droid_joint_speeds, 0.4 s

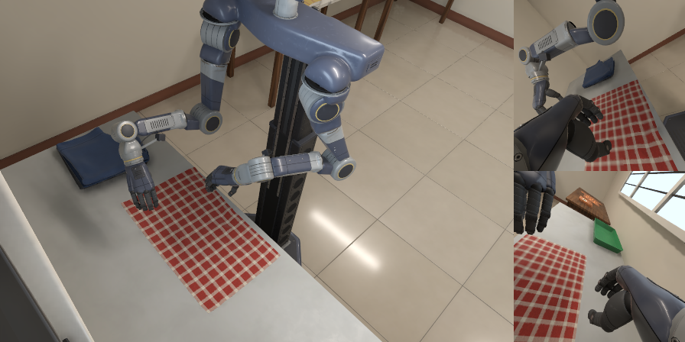R joints -17 22 24 80 33 -93 -71, 476 -82 211, -6 12 -99, 34 94 9, 35, tips 15 22 124, 21 72 126, 4 72 125, -13 73 122, -27 75 109. L joints -31 -20 15 121 40 -77 -57, 276 41 229, 2 -9 -100, -27 96 -9, 41, tips 15 -19 124, 21 -75 125, 4 -75 125, -13 -76 121, -28 -78 109. Torso joints 780. Base. Camera 872 680 1293, -51 -44 -74, -72 69 10

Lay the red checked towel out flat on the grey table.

[0.03, 0.04, 0.01, -0.07, -0.01, 0.00, -0.04, 0.64, 0.000, 0.000, 0.000, 0.000, 0.000, 0.000, 0.000, 0.000, 0.000, 0.000, 0.000, 0.000, 0.000, 0.000, 0.000, -0.01, 0.06, -0.01, -0.04, -0.03, -0.02, 0.03, 0.56, 0.000, 0.000, 0.000, 0.000, 0.000, 0.000, 0.000, 0.000, 0.000, 0.000, 0.000, 0.000, 0.000, 0.000, 0.000, 0.000, -0.003, 0.003, 0.000]
